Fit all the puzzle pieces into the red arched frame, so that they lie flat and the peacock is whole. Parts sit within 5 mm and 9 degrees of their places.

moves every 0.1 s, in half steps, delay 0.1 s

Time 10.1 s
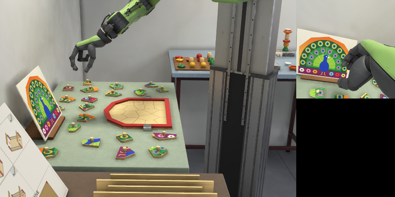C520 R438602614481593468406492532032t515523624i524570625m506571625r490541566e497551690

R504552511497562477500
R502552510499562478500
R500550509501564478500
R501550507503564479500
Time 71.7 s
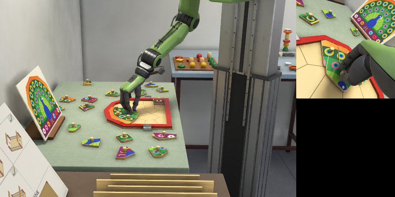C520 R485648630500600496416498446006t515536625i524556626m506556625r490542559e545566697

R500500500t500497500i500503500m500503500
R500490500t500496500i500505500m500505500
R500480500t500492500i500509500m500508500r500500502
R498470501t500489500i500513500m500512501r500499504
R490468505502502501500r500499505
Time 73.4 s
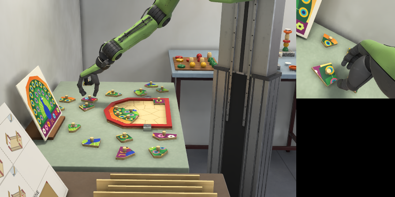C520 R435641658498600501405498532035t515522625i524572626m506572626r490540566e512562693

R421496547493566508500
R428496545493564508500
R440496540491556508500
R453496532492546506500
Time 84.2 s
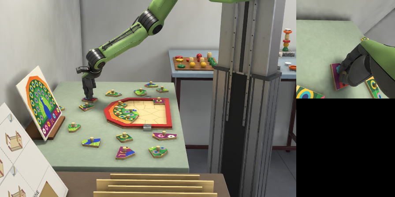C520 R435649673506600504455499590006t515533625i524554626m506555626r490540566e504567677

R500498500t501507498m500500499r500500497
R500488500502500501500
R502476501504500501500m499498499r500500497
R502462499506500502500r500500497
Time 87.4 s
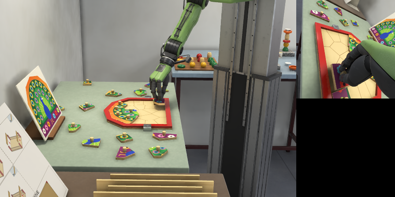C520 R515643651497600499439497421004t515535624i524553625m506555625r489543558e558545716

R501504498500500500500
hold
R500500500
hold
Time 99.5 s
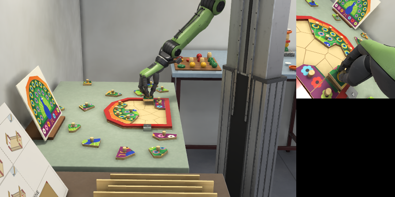C520 R502643664494600493408492462004t516535624i525554626m506554625r490542558e574549706

hold
hold
R500500500498494508500
R502502500496488514500
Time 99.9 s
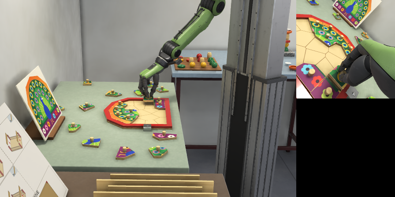C520 R502644664494600494408492462004t515535624i525554626m506554625r490542558e574550705

R502504502
R500504500498498504500
R500506498
R500508500
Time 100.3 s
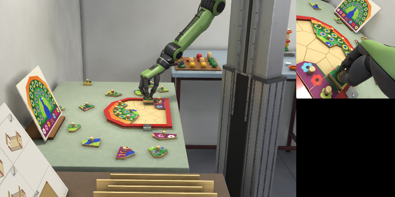C520 R502645664488599491411485457004t515535624i525554626m506554625r490542558e574550705

R500508502502500500500
R502510502
R502510502
R502508502
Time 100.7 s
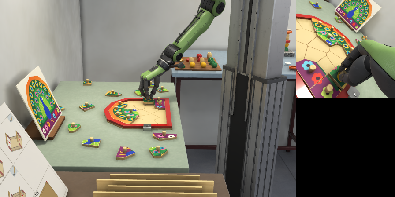C520 R502646664488599492411485457004t515535624i525554626m506554625r490542558e574550704

hold
R500504500
hold
hold
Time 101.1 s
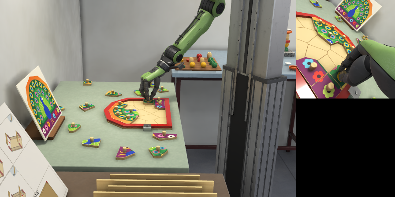C520 R502648664487599492411485457004t515535624i525554626m506554625r490542558e574551704

hold
R500502500t500504499i499497499m500499499
Rt500500499i500499500m500499500
Rt500498500i500502500m500501500
R500500500t500497500i500503500m500503500
R500490498t500496501i500504500m500504500
R500480500t500493500i499512499m500509500r500499502
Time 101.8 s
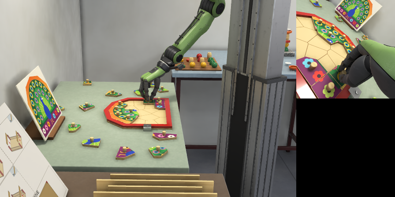C520 R502648664487599492411485457007t515533624i525556627m506556625r490542558e574551703

R502470504500498500500t500487500i500517499m500514500r500499505
R506466514500498498500t500491500i499513499r500498506
R512474536502500494500t500495500r500499505
R522488562502500492500r500499503
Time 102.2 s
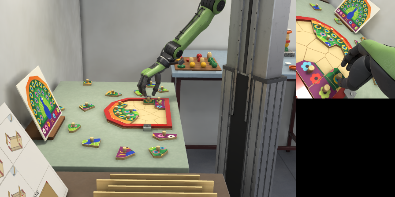C520 R503642666489599491411486456032t515522624i524571626m506569625r490541562e575547708

R531496590504502488500r500500502
R539500610508504484500
R541500620510506480500r500500501
R541500618510508480500
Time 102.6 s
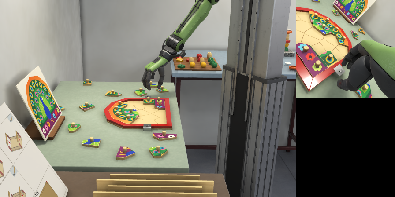C520 R510641684498600495410496457035t515522624i524572625m506571625r490540565e572537721

R535500600508508484500
R529500582508508486500
R518500552506506492500
R508500526504504496500
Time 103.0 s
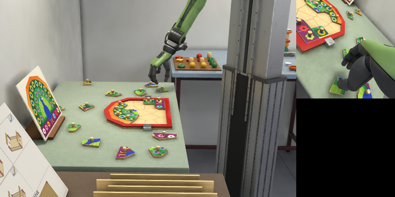C520 R518640706510599501408510463035t515522624i524572625m506571625r490540566e568527730

R504500508
R502500502
hold
hold
R500514500502502502500t500505500i500495500m500496500
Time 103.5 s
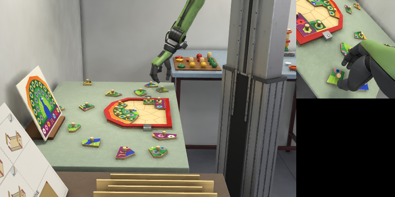C520 R519641710512599502407512464035t515522624i524572625m506571625r490540566e567526731

R500528502502502504500
R500530500502502506500t500505500i500495500m500496500
R500528498t500504500i500495500m500496500
R500524498502502504500t500504500i500495500m500496500
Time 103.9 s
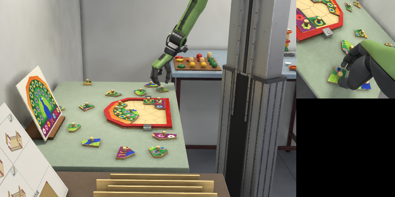C520 R519645710510599503407510466026t515526624i524567625m506567625r490540566e569530727

R500518500t500504500i500495500m500496500
R500510500500500502500t500504500i500495500m500496500
R500506500t500504500i500495500m500496500
Rt500504500i500494500m500496500
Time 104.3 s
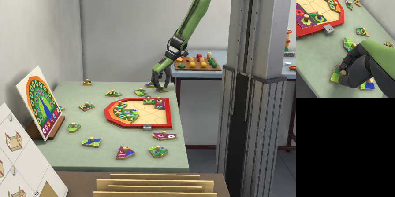C520 R519649710508600504406509466016t515531624i524562626m506563625r490540566e569534724

Rt500504500i500494500m500496500
Rt500504500i500494500m500496501
Rt499500500i500499500m500496501
Rt500499500m500495500
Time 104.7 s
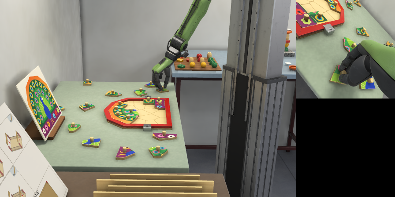C520 R519649710508600504406509466007t515534625i524556626m506558625r490540566e569535724

R500498500t500502499i499498499m500499499
R500490500t501508498i499494498m500498498r500500499
R498478500498500498500i499495499m500499499r500500497
R498464502498500494500
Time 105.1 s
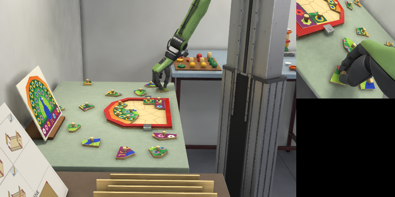C520 R519649710508600503406509466006t515534624i524555626m507556625r490540566e569534724

R500454500498498492500m500497499r500500497
R502456494496504490500i499495498r500500497
R506462488496512488500r500501498
R510476480496528486500r500501498
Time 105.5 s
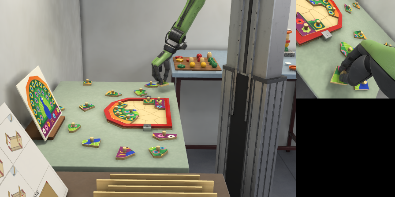C520 R519640710513599501407513467005t515535624i524554626m507556626r490540562e567525731

R514490470494544484500t501507498r500501498
R516498468494550486500t501508498
R516502470494548488500r500501498
R512504478496534492500
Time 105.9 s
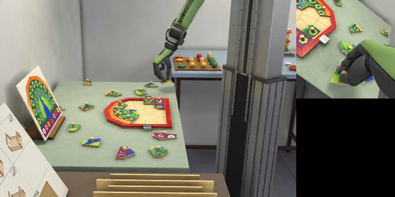C520 R522637704523597492403523493005t515535624i524554626m507556626r490541559e569523732

R508502488498518496500m499496498
R502500496500508498500
hold
hold
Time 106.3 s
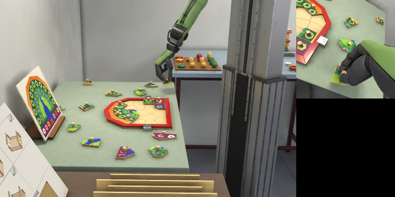C520 R524637701525596486404526510004t515536624i524554626m506556625r490542558e571525730

R502500500
hold
hold
B500500503
B500500513
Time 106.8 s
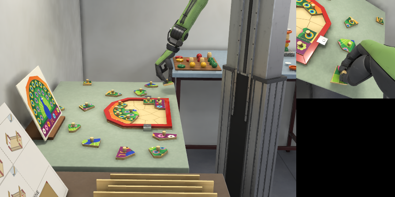C520 R524637701525596486404526510004t515536624i524554626m506556625r490542558e571525730

B500500528
R498500498 B500500543
B500500555
B500500564
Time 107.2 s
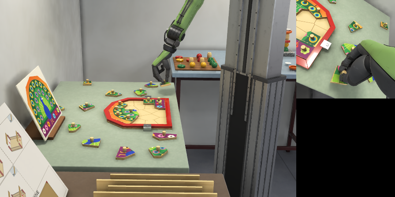C520 R519638696526596488404526503004t515536624i524554626m506556625r490542558e564525728

R500498498 B500500571
B500500574
R500500498 B500500573
B500500569
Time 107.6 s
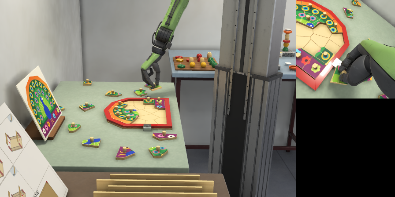C520 R507637680528596494405526483004t515536624i524554626m506556625r490542558e545525722

B500500562
B500500552
Rt502508498i498494498m500497499r500500499 B500500540
R501500503 B500500527
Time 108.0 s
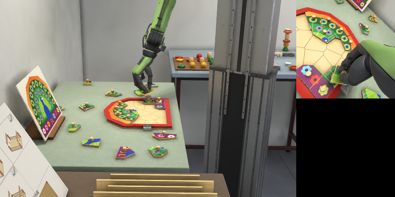C520 R500637665528596499410526466004t515536624i524554626m506556625r490542558e529525712

B500500512
R501500503
hold
hold
